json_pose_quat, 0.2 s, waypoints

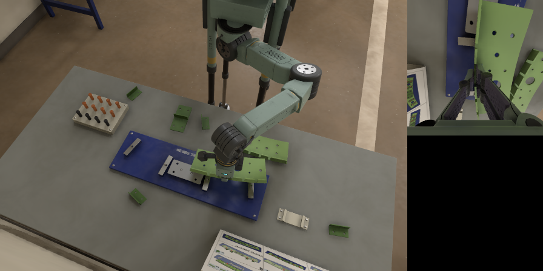R 745 141 948, 0 0 -100, -98 -17 0, 4. Base. Camera 1084 222 1823, -45 -20 -87, -36 93 -3
{"arm": {"position": [0.745, 0.141, 0.948], "rotation": [0.002, 0.766, -0.643, 0.001], "gripper": 0.004}, "base": [0.000, 0.000, 0.000]}

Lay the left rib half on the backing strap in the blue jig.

{"arm": {"position": [0.754, 0.125, 0.946], "rotation": [0.002, 0.755, -0.656, 0.001], "gripper": 0.000}, "base": [-0.001, 0.000, 0.000]}
